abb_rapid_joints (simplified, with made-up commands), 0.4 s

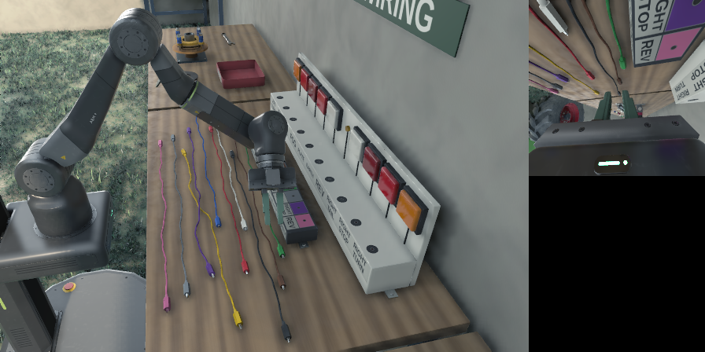R joints 8 47 80 -51 65 -62, 597 -275 874, -11 -70 -70, 99 -14 -1, 19. Torso joints 343. Base. Camera 407 -982 1520, 19 79 -58, 97 -23 0
MoveAbsJ [7.8,47.5,79.8,-51.5,65.1,-61.7], v10, fine, tool0;
g_MoveTo 19.3;
Set_torso [342.8];
Set_base [0.0,0.0,0.0];

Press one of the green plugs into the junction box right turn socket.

MoveAbsJ [9.0,50.3,87.7,-68.1,54.8,-52.9], v200, fine, tool0;
g_MoveTo 19.8;
